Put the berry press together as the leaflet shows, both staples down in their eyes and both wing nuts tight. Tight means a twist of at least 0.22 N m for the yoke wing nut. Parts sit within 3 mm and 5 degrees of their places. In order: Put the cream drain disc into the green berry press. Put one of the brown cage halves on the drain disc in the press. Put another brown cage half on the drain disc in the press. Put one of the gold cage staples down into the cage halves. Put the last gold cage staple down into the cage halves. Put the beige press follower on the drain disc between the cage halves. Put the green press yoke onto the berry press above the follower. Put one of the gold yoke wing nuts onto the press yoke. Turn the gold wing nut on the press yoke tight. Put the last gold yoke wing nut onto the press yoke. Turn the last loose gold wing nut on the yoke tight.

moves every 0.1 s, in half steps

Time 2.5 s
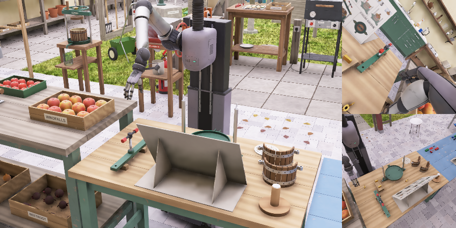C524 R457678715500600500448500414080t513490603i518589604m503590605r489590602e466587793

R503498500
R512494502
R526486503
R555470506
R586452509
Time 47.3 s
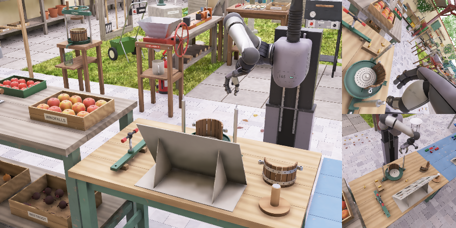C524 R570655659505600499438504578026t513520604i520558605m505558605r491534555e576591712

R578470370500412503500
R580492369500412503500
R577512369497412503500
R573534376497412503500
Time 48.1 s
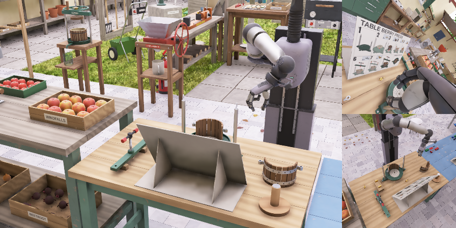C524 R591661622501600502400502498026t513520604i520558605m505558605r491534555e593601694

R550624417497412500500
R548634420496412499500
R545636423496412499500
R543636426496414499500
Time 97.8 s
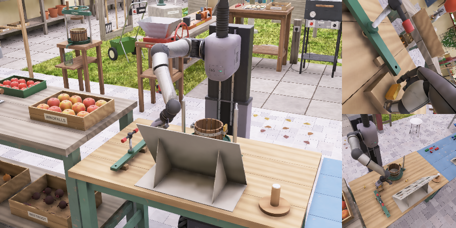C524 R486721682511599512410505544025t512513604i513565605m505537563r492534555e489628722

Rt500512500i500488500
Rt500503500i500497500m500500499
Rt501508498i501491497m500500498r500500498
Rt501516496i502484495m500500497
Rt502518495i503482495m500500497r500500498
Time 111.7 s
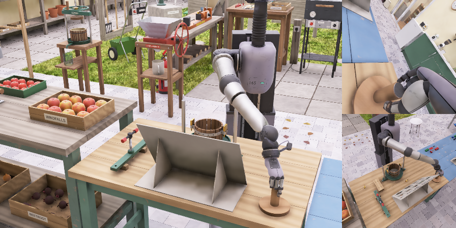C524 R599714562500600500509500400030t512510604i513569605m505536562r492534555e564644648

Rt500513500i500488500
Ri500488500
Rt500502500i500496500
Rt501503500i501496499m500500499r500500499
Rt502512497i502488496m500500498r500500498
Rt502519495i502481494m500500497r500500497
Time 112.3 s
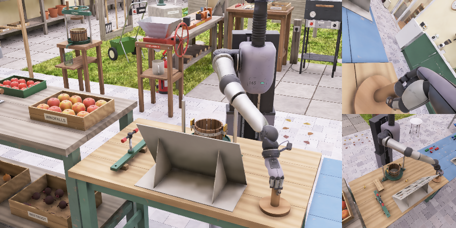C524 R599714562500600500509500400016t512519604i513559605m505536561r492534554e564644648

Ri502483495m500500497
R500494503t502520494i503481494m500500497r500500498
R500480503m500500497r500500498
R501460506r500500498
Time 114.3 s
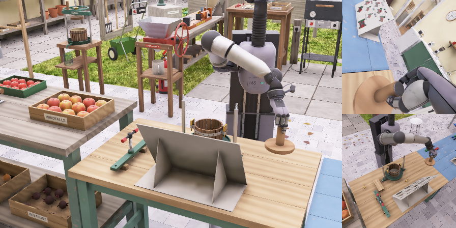C524 R608670599500600500513500401015t512520604i512558605m506537553r492535548e545600662

hold
B499499499
B496494493
B490483482
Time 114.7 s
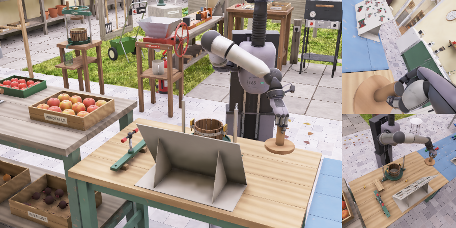C524 R607670599500600500512500401015t512520604i512558605m506537553r492535548e544600663

B482470468
B474459456
B469452447
B466447442
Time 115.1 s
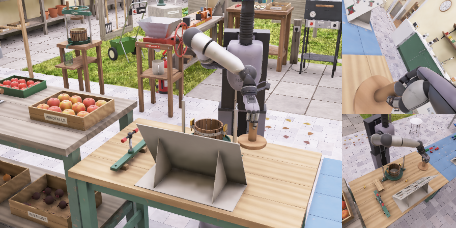C524 R577670611500600500501500400015t512520604i512558605m506537553r492535548e523600681

B465446440
B465448442
B469453447
B474460456
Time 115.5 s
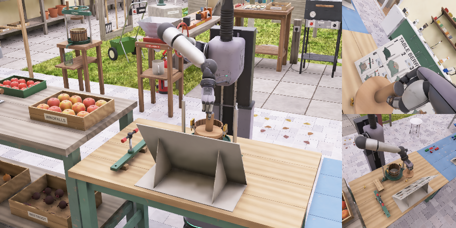C524 R538670634500600500485500401015t512520604i512558605m506537553r492535548e496600711

B481471467
B489483481
hold
hold
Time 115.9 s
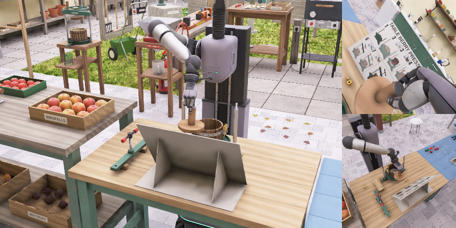C524 R524670645500600499478499402015t512520604i512558605m506537553r492535548e487600724

hold
hold
hold
hold
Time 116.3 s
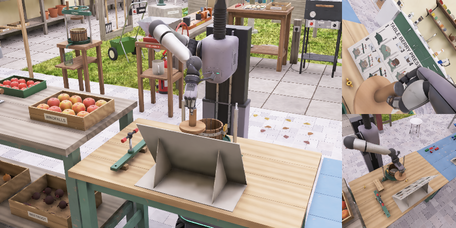C524 R525670644500600500479500402015t512520604i512558605m506537553r492535548e488600724

hold
hold
R508498512
R518498528
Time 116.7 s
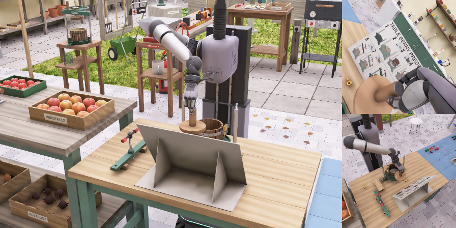C524 R525670644500600500479500402015t512520604i512558605m506537553r492535548e487600724

R535498555500498500500
R552500579
R565504603501496498500
R572508617501496498500
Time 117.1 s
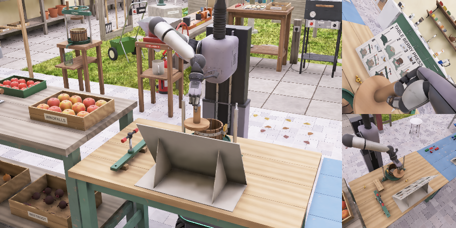C524 R530670651500600500479500402015t512520604i512558605m506537553r492535548e488596727

R576512619500496497500
R571516612501496498500
R557516591
R543512567501498498500
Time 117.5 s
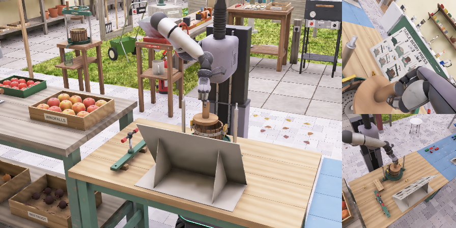C524 R542673670501600500482500402015t512520604i512558605m506537553r492535548e490592730

R525508539
hold
R506500508
hold
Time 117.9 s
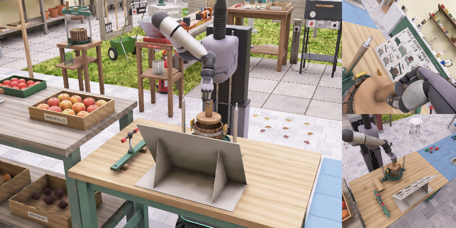C524 R545674675502600500482500402015t512520604i512558605m506537553r492535548e491591730

Rt500520494r500501499
R502498501
R502500501
R502504501499500502500
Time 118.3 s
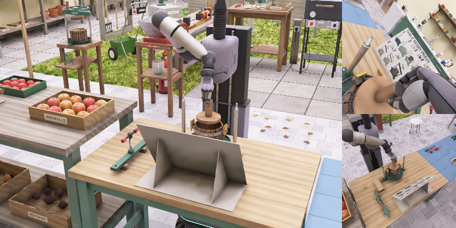C524 R545674675502600500482500402015t510520604i512559605m506537553r492536547e491591730

R502512504497500500500
R502528504
R502542504
R503554503e504530467
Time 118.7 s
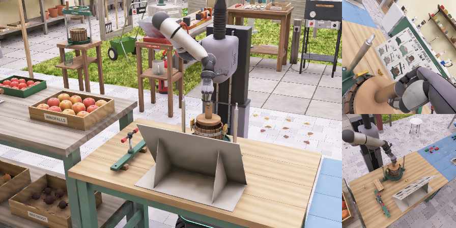C524 R545677676502600499482499402015t510521604i512559605m506537553r492536547e491592728

R502562501t503520494
R503568500
R502570501499500502500
R502568501
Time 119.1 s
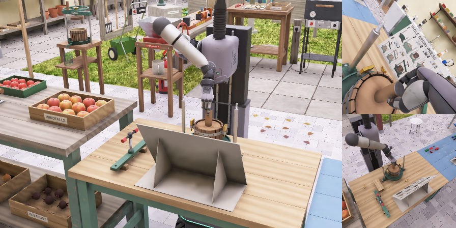C524 R545687676501600499482499402015t510521604i512559605m506537553r492536547e492598722

R502564501
R502554501
R502542501
R502530501
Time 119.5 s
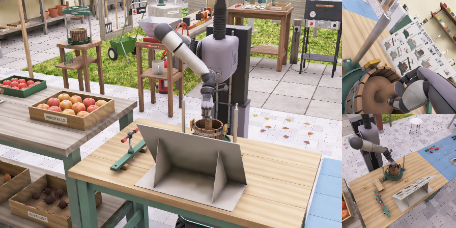C524 R545696676501600498482499402015t510521604i512559605m506537553r492536547e494603717

R502522501
hold
Rt504520494
hold
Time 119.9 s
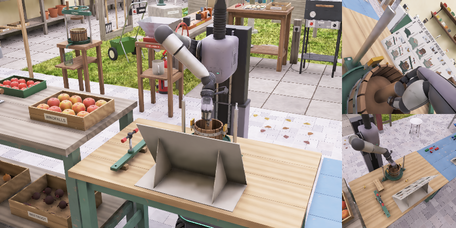C524 R545699676501600498482498402015t511520604i512559605m506537553r492536547e494605716

R502502501
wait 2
R501500498501500498500
R501500498500500497500
R501502498
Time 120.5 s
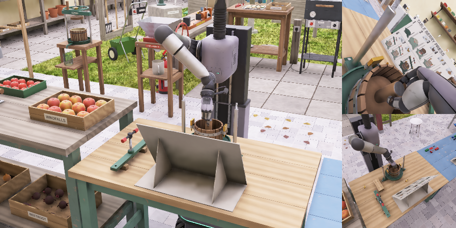C524 R545699676501600498482499402015t511520604i512559605m506537553r492536547e494605716

hold
R502504501
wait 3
Rt502510498i502490498
R501502498t500499500i500499500
Rt500498500i500501500
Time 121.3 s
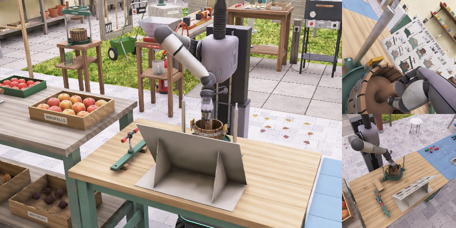C524 R545699676502600498482498402016t512520604i512559605m506537553r492536547e494605716

R501500498t500498500i500503500
Rt500497500i500504500
R502492501t501494500i500506500m500500502r500499502
R502476501i500504500m500500505r500499504
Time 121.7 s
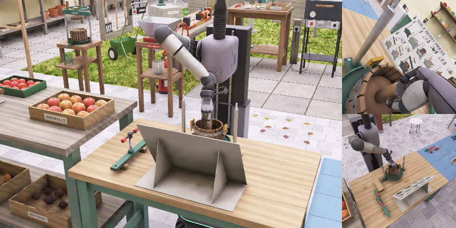C524 R545699675502600498482499402023t511515604i512564605m506537554r492536547e494605716

R494458501500502500500r500499504e487476523
R473440496500516500500m500500505r500499505
R443428487500532500500m500500504r500499504
R407428478500552500500m500499504r500499504
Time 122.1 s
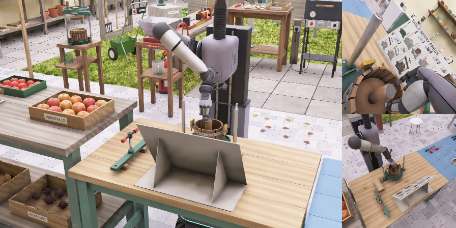C524 R542692675502600498476498403027t512512604i512566605m506537560r492534553e491601720

R378432469502570501500
R359438464502580501500i500501500
R348444461502586501500
R346450461503588500500
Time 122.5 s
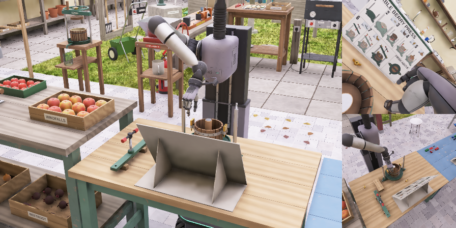C524 R522682670501600498442499418027t512512604i512566605m506536562r492534555e486596729

R346458461503590500500
R347474462503590500500
R348488461502590501500
R348508461502588501500
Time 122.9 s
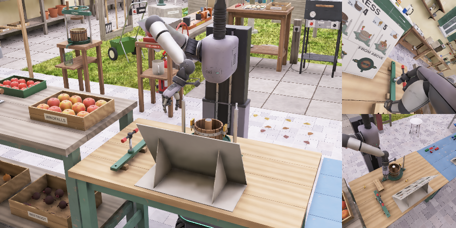C524 R502677664501600499414500448027t512512604i512567605m506536562r492534555e483597731

R350524462502588501500
R350542462502588501500
R351554463502588501500
R354562463502588501500
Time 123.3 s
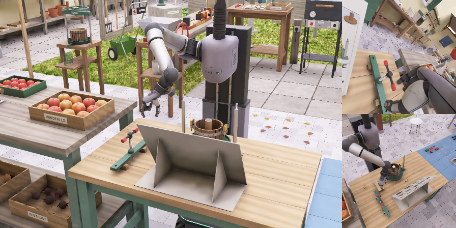C524 R479681658501600500400501492027t512512604i512567605m506536562r492534555e482605725

R363564465500582503500
R388554473499568502500
R417540481499550502500
R452524489499530502500
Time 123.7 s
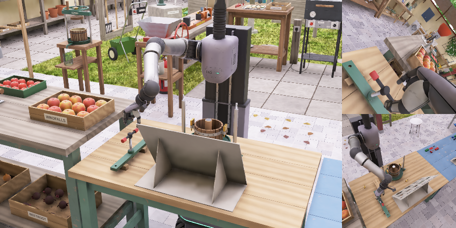C524 R457691652501600500407501536027t512512604i512567605m506536562r492534555e485620715

R477510497499516502500
hold
hold
hold
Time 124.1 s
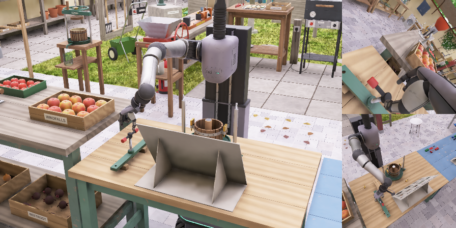C524 R454693652500600500409501542027t512512604i512567605m506536562r492534555e486624714

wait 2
R503498500t500498501i501503501m500500504r500500501
Rt500491501i502511501m499503517r500499511
Rt500484500i504515500m498521535r499506531
Rt501482498i505518498m498541536r497537544
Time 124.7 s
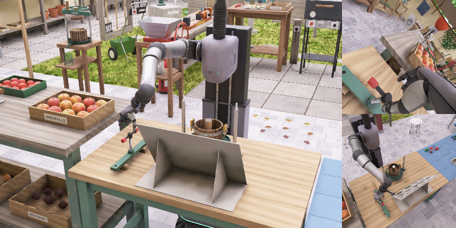C524 R454693652500600500409500542043t512503605i514577606m504540583r491532570e486624713

Rt501486498m499548523r498551534
Rm500529507r499543514
Rm500516500r500523501
Rr500511498
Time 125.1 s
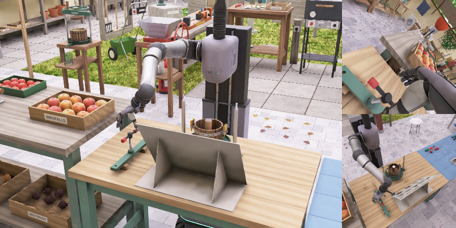C524 R454693652500600500409500542080t513489603i518589604m503585606r489584604e486624713

Rr500506498
Rm500502500
Rt500504501i500497501m500498500r500499500
R503502503t500515501i500486501m500489500r500490500
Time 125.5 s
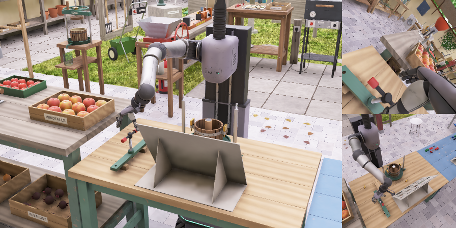C524 R454693652500600500409500542080t513490603i518589604m503589605r489589602e486624713

R503510503t500516501i500485501m500488500r500488500
R505526504t500513500i500488500m500488500r500489500
R505542504502500501500t500511500i500489500m500488500r500488500
R506554502t499506500i500495500m500489500r500488500
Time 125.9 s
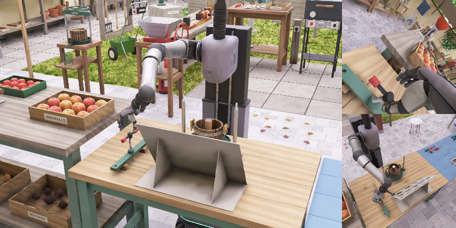C524 R454696652500600500409500542051t513508604i518571605m503573605r489574602e486626713

R506556502t500505500i500495500m500495500r500495500
R506550502t500502500i500499500m500501500r500496500
R503538503t500508499i500495499m500499499r500498500
R502524501t500501500i500499500m500499500
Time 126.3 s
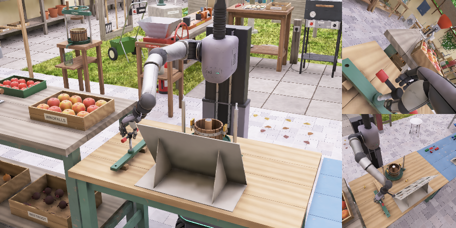C524 R455704652500600500409500542041t513514604i518566605m503569605r489567602e487631712

R502512501t500507499i500495499m500496499
Rt500497500i500501500m500498500
hold
hold
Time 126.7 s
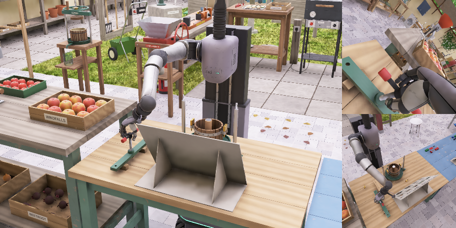C524 R455706652500600500409500542038t513515604i518565605m503566605r489566602e487632711

hold
Rt500501500i500499500m500499500r500498500
Rt500505500i500495500m500496500r500495500
Rm500496500r500495500
Ri500496500m500496500r500495500
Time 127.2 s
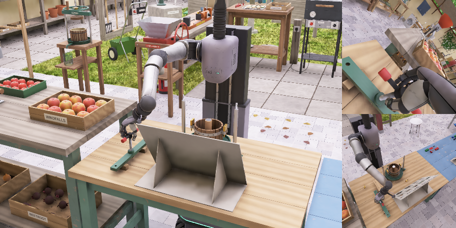C524 R455706652500600500409500542033t513517604i518562605m503562605r489562602e487632711

Rt500503500i500496500m500496500r500495500
Rt500503500i500496500m500496500r500495500
Rt500503500i500496500m500496500r500494500
Rt500503500i500496500m500496500r500494500
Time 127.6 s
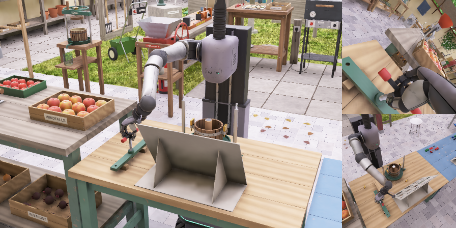C524 R455706652500600500409500542026t513519604i518557605m503558605r489557602e487632711

Rt500503500i500496500m500496500r500494500
Rt500503500i500496500m500496500r500494500
Rt500504500i500496500m500496500r500494500
Rt500504500i500496500m500501500r500494500
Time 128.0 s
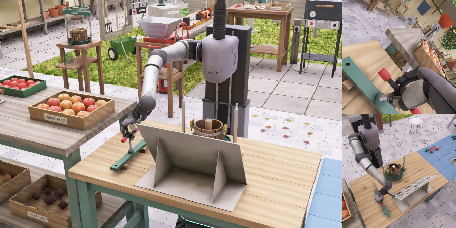C524 R455706652500600500409500542018t513523604i518553605m503554605r489549603e487632712

Rt500504500i500496500m500501500r500494500
Rt500504500i500496500
Rt500504500i500496500
Rt499499500i500495500
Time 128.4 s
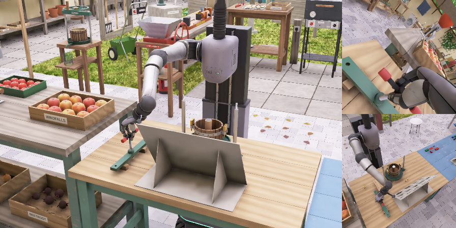C524 R455706652500600500409500542012t513527604i518548605m503555605r489543603e487632711

Ri500495500
Rt500503500i500498500m500499500r500502499
Rt501514496i499495497m500496499
Rt502521493i499492495m500494498
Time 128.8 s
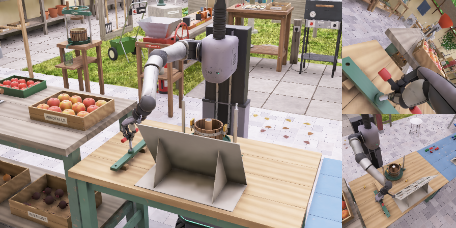C524 R455706652500600500409500542010t513527605i518544605m503555605r489544602e487632711

Ri499492496r500499500
Rt500518493i499492496m500494497r501497499
Rt500514494m500496498r501499500
Rt500514494i500492497
Rm501496499r500499500
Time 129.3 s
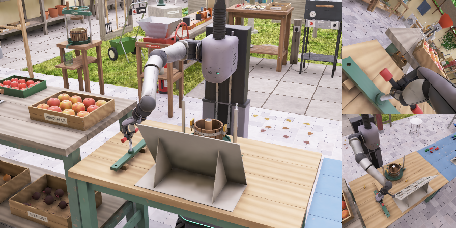C524 R455706652500600500409500542000t515535603i517542604m503552604r490545603e487632711

R503480503
R503462503i499491496m500495498r500498499
R506434502500498500500t500515494i499490496r500497499
R509406502500496500500t500518492i499489495m500493497
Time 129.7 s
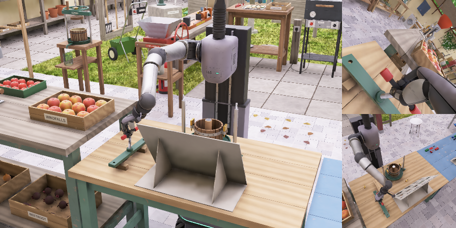C524 R454702652500600500409500542000t515535603i517542604m503552605r489546603e486630712

R523374506500484500500t500520490i500487494
R541352510501468498500t501521488i500486493m501492496
R558336514501452498500t501521489m501493497
R570328519503442497500t500521489i500484493
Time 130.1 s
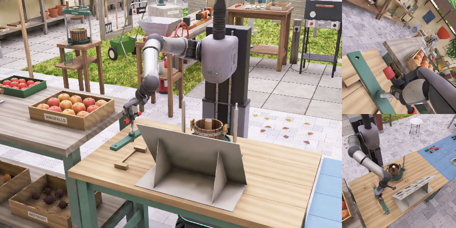C524 R459685653501600500405501531000t516537602i519543605m504551605r489544603e484615718

R579324521503436497500m500493497
R582322520504434495500
R586322521504432495500i498483492m500492497r501497499
R590324522505430497500
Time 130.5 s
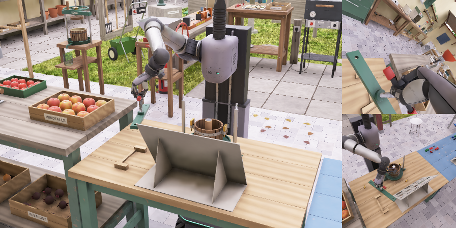C524 R471656656503600503400503493000t516536603i518543606m503550605r489544603e482599730

R605338527504428498500t500522489i498482491
R622354528504424498500
R644386533506424499500r501497499
R663418538506424499500r501496499
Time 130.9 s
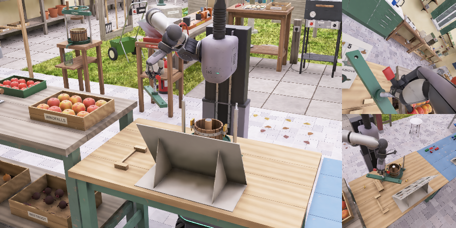C524 R489636660502600506410504456000t516536603i518543605m503550605r489544603e484589740

R676454541506428499500
R682480543506430499500i497482491
R685502543506430499500
R683516545506432499500
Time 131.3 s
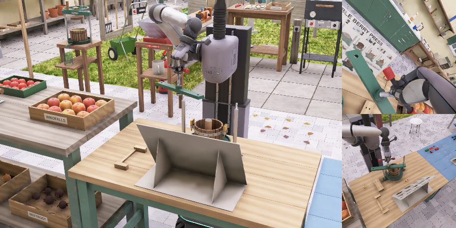C524 R516634666499600509433506426000t516536603i518543605m503550605r489544603e487585743

R680526542506432499500
R675534543506436499500
R649532537506444499500
R616528528504458501500
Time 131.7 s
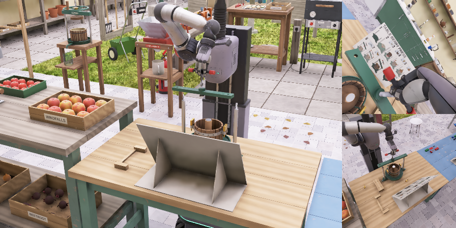C524 R540639672495599511460508409000t516536603i518543605m503550605r489544604e493583739

R576516518503472500500
Rm500492496
R519500505i497481491
hold
